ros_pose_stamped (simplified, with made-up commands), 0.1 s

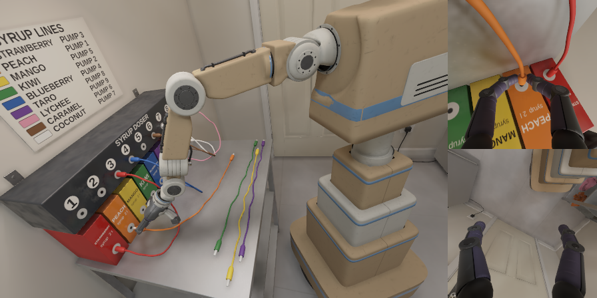R 271 -345 285, 0 0 -100, 0 100 0, 126, tips 0 -74 146, 0 74 147. L 30 864 49, 7 73 -68, -86 40 34, 10, tips 0 13 146, 0 -13 146. Base. Camera -477 569 609, 82 -8 -57, -25 -94 -22
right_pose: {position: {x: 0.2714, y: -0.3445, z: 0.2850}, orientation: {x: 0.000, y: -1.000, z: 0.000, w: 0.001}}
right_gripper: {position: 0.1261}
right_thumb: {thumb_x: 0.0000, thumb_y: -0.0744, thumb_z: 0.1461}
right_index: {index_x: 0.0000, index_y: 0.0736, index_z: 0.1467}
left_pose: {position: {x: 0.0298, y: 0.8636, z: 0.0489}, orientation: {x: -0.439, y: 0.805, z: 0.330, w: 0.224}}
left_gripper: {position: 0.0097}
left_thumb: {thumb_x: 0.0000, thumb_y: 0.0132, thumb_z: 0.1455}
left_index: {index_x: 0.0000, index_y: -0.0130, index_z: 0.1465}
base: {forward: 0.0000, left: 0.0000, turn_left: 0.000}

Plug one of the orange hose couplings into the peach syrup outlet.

right_pose: {position: {x: 0.2714, y: -0.3447, z: 0.2850}, orientation: {x: 0.000, y: -1.000, z: 0.000, w: 0.000}}
left_pose: {position: {x: 0.0350, y: 0.8729, z: 0.0491}, orientation: {x: -0.437, y: 0.806, z: 0.329, w: 0.224}}
left_gripper: {position: 0.0000}
left_thumb: {thumb_x: 0.0000, thumb_y: -0.0007, thumb_z: 0.1392}
left_index: {index_x: 0.0000, index_y: 0.0094, index_z: 0.1356}
